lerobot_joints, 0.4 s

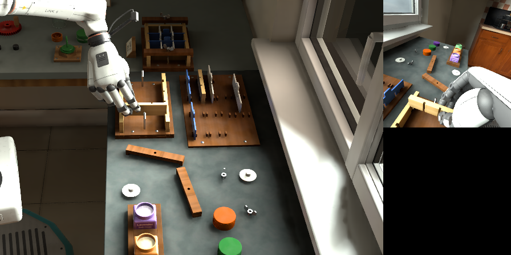R joints -29 4 113 -71 97 124, 532 60 79, 37 -10 -92, -24 -97 1, 6, tips 21 52 176, 34 79 178, 9 80 177, -15 61 80, -31 59 72. Torso joints 278. Base. Camera 273 -1226 1131, 25 72 -65, 96 -28 5
{"j1.pos": -29.3, "j2.pos": 3.8, "j3.pos": 112.9, "j4.pos": -71.0, "j5.pos": 97.2, "j6.pos": 124.4, "grip.pos": 4, "thumb_x.pos": 21.2, "thumb_y.pos": 52.0, "thumb_z.pos": 175.9, "index_x.pos": 33.9, "index_y.pos": 78.8, "index_z.pos": 178.3, "middle_x.pos": 9.0, "middle_y.pos": 79.9, "middle_z.pos": 177.5, "ring_x.pos": -14.6, "ring_y.pos": 61.0, "ring_z.pos": 79.6, "little_x.pos": -31.2, "little_y.pos": 59.2, "little_z.pos": 72.5, "t1.pos": 278.2, "forward.pos": 0.0, "left.pos": 0.0, "turn_left.pos": 0.0}

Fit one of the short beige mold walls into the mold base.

{"j1.pos": -29.4, "j2.pos": 4.9, "j3.pos": 114.3, "j4.pos": -70.2, "j5.pos": 94.7, "j6.pos": 127.3, "grip.pos": 0, "thumb_x.pos": 24.5, "thumb_y.pos": 76.2, "thumb_z.pos": 166.9, "index_x.pos": 31.0, "index_y.pos": 65.4, "index_z.pos": 173.3, "middle_x.pos": 8.1, "middle_y.pos": 68.3, "middle_z.pos": 172.3, "ring_x.pos": -14.9, "ring_y.pos": 61.5, "ring_z.pos": 79.2, "little_x.pos": -30.5, "little_y.pos": 59.1, "little_z.pos": 72.5, "t1.pos": 278.2, "forward.pos": 0.2, "left.pos": 0.0, "turn_left.pos": 0.0}
